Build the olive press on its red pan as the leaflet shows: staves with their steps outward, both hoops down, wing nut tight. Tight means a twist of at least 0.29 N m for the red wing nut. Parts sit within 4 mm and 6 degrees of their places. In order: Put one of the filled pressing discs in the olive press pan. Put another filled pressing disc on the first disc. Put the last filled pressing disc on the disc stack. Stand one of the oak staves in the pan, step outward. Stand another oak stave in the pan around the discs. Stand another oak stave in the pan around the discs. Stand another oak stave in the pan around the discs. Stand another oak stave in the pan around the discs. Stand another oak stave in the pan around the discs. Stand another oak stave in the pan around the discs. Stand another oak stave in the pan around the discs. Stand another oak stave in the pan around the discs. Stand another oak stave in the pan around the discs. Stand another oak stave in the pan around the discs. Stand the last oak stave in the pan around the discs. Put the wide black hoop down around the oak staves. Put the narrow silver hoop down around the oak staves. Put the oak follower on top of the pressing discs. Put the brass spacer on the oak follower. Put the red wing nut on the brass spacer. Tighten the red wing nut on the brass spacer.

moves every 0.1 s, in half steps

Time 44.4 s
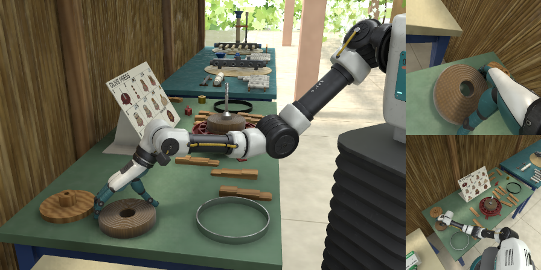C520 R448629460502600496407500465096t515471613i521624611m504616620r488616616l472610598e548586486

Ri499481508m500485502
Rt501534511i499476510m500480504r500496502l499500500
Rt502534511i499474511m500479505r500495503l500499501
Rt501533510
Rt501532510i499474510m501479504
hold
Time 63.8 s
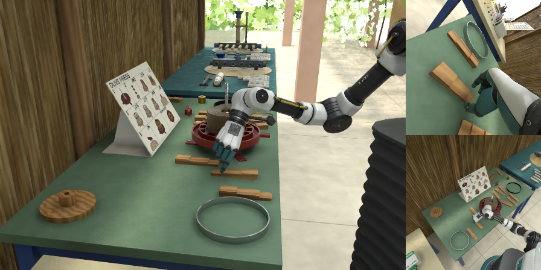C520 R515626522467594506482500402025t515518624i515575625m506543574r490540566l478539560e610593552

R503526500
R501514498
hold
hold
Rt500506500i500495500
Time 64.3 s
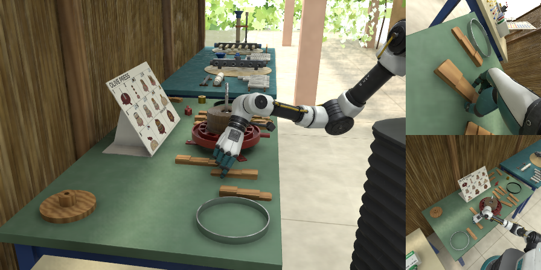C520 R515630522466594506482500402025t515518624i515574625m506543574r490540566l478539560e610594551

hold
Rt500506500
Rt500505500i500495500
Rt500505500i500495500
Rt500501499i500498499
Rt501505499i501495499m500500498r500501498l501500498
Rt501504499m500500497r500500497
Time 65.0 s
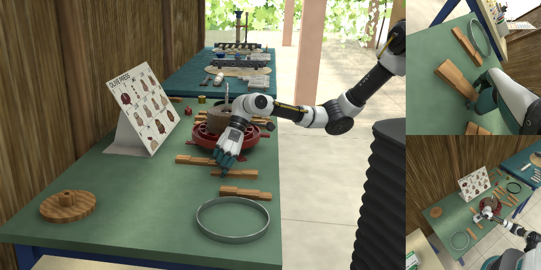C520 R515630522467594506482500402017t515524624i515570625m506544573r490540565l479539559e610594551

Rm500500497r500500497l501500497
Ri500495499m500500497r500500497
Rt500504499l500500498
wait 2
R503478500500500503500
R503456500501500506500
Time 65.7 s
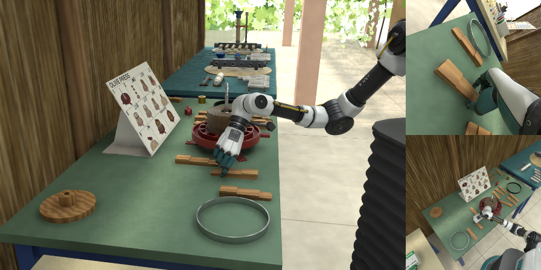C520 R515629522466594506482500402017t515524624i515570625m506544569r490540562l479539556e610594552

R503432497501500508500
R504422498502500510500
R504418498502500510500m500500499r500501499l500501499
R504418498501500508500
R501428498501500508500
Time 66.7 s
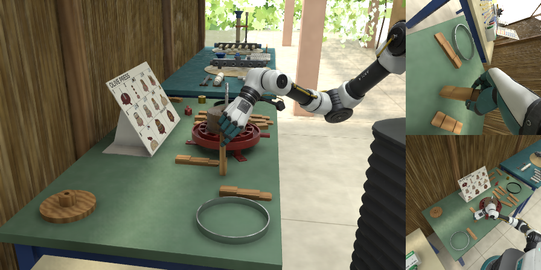C520 R515603522445583510482500402017t515524624i515570625m506544568r490541561l478540555e615588564

R504498498503500515500
hold
hold
hold
hold
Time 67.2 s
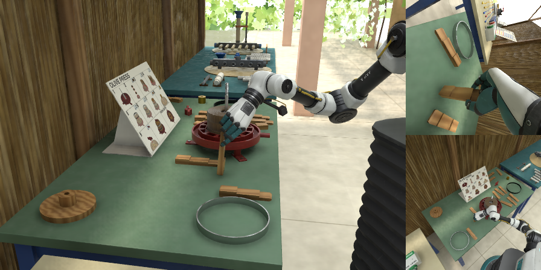C520 R515603522439579511482500402017t515524624i515570625m506544568r490541561l478540555e617588565

R503484497t500506499i501494499
R503468497t500509498i501491498m500501498r500501498l501500499
R501448498m500500497l500501498
R500440503500504500500i501491498m500500497r500501497
R496446507500516500500m500500497l500501498
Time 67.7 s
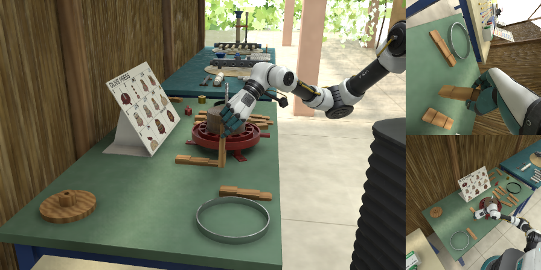C520 R515595522440579512481500402017t515525624i515569625m506544566r490542559l478541553e615585568

R493460512500528500500r500501498l500501498
R489474517500542500500m500501498
R484478523500552500500r499501499
R481480526500558500500t501510498i502490498
R480482527500560500500t501512497i502488497
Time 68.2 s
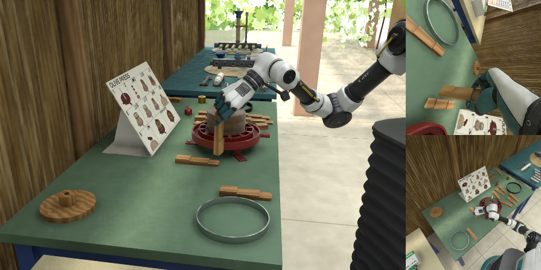C520 R511588528448579532447499415017t515525624i515569625m506545563r490543556l478542551e610591556

R480482527500560500500t501514497i502486497r500500499
R481480529501562498500t501516496i501484496
R479480532501564498500t502518496i502482495
R477480533500566500500t502520495i503480494
R475478536500570500500
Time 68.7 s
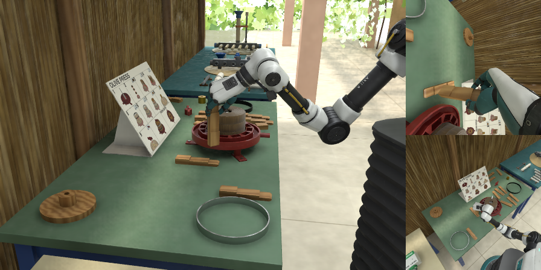C520 R506585537473581553411499455016t515526624i516569625m506545563r490543556l478542551e600595532

R474476538502574501500
R474476541503578500500
R473476542503578500500
R473476542500576500500
R474478541500574500500
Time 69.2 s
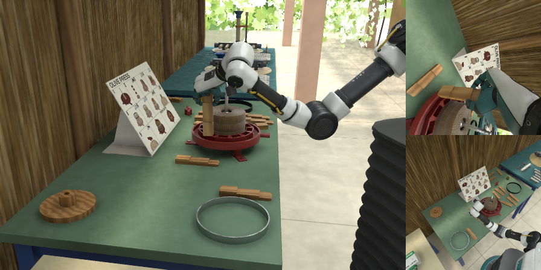C520 R501580548511581558402499519016t515526624i516569625m506545563r490543556l478542551e584584519

R477478540502568501500
R481482539502560501500
R495496537502544501500
R509512536502528501500t502516496i501483495
R520526535502512501500t501510498i500489498
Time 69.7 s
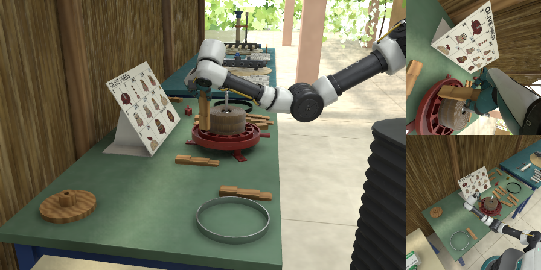C520 R498579557535581547421499561016t515526624i516569625m506545563r490543556l478542551e573571519

R527530533500504500500t501508498i500491498
R525524526
R520514520
R514504512
R508500506
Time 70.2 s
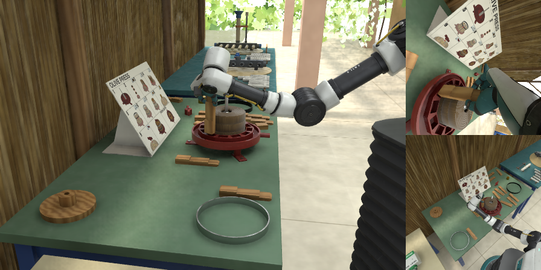C520 R503585564536581546422499562017t515525624i515569625m506545563r490543556l478542551e578577524

hold
hold
hold
hold
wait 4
R504496498
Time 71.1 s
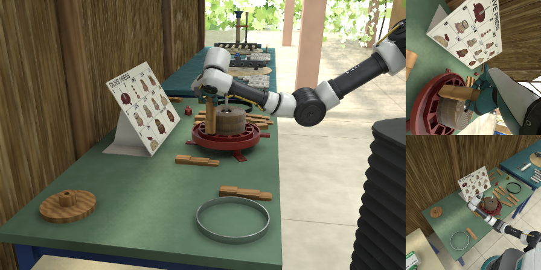C520 R503585564536581546422499562017t515525624i515569625m506545563r490543556l478542551e578577525

R507496501
R509498505
R510498506499500502500
R509502505
R507506501
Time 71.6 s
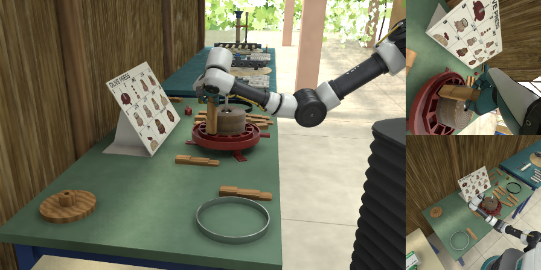C520 R505585566535582546422499562017t515525624i515569625m506545563r490543556l478542551e579578526

R504508498
R501508498
R501510498
R503496500t501512497i502489497
Rt501513497i502487497
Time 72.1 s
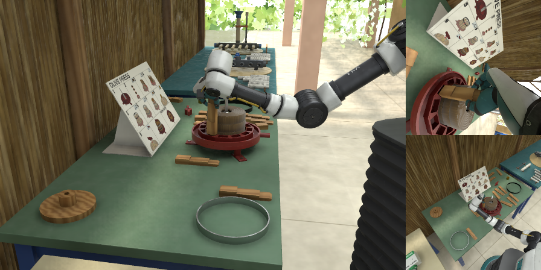C520 R505587566535582546422499562017t515525624i515569625m506545563r490543556l478542551e580579527

hold
hold
hold
hold
R503488497t501511498i502489498
R503482497t500509498i501491498
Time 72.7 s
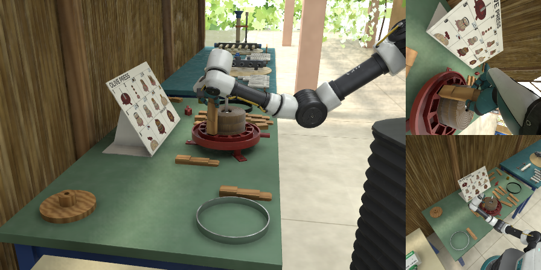C520 R505586566535582546422499562017t515525624i515569625m506545563r490543556l478542551e579579527

hold
hold
R503496500t501509498
hold
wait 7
R503502497502500501500
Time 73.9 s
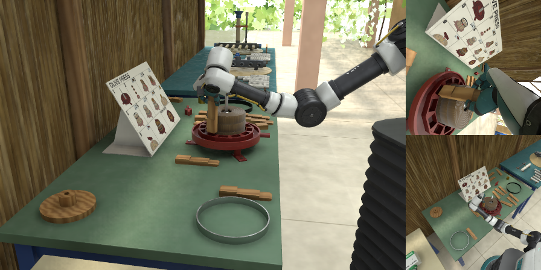C520 R505585566535582546422499562017t515524624i515569625m506545563r490543556l478542551e579578527

R501506496
R501508496
R501506498
R503508500
R503508500
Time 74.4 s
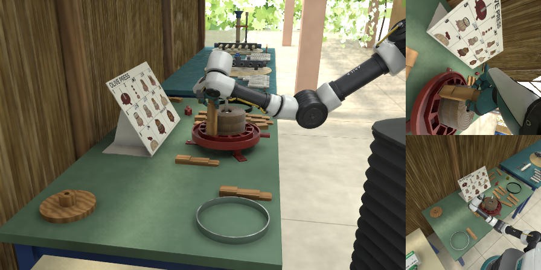C520 R505588566535582546422498562017t515524624i515569625m506545563r490543556l478542551e580579526

R501508498
R503508497
R503508497
R504506498
R503506500
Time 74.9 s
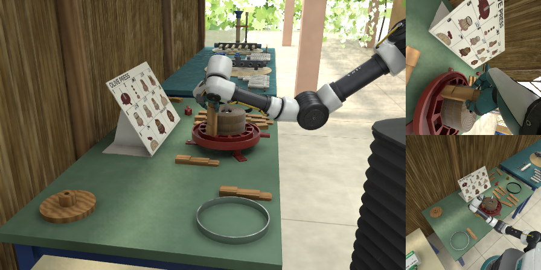C520 R504591566535581546422498562017t515524624i515569625m506545563r490543556l478542551e581580526

R501508498
R501508498
R503506497
hold
Rt501511498i502490498
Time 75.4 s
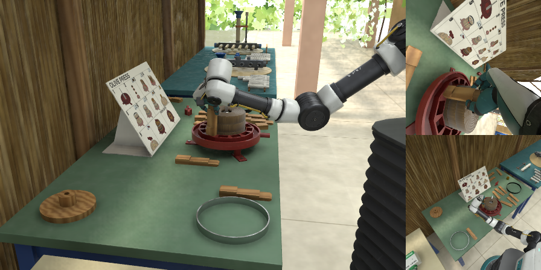C520 R504593565535582546422498562017t514524624i515569625m506545563r490543556l478542551e581581526

R503500500t501513498i502488497
Rt501515497i502486496
R501496498t502517496i503483495
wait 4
R501496498
hold
hold
hold
Rt502516496i501486496
Rt501507499i500493499
Rt500499500i500501500
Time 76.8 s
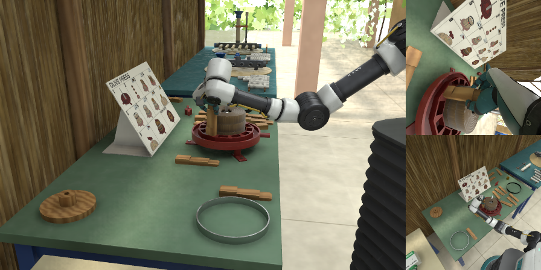C520 R504593565535582546422498562017t514524624i515569625m506545563r490543556l478542551e581581526

Rt500497500i501502500
Rt500496500i501504500
Rt500493500i500507500m500499504r500499502l500499501
Rt500495500i499505500m500498507r500498506l501498505
Rt501497500m500498507r500499505l500499503
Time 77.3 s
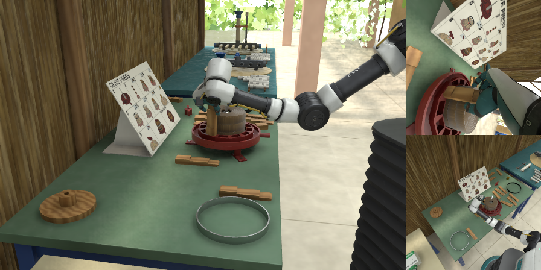C520 R504593565535582546422498562027t514517625i516576625m506543568r490541560l478540554e581581526

Rm500500506r500499503l501499505
R503484497m500501504r500500502l500500503
R503466497m500501503r500500502l500500502
R498440496r500500502l500500502
R497420497499500502500t500501500i500499500m500500501r500499504l501499502
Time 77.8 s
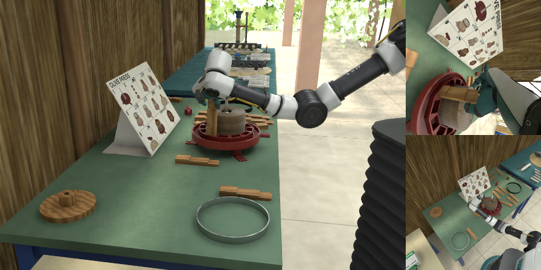C520 R504585565535582546422498562028t515517624i515576625m506544574r490541563l478540558e579579526

R497414513495496506500r500499503
R500422534487490510500
R501428558478486513500t500501500
R502428572473482517500
R501444577472482518500
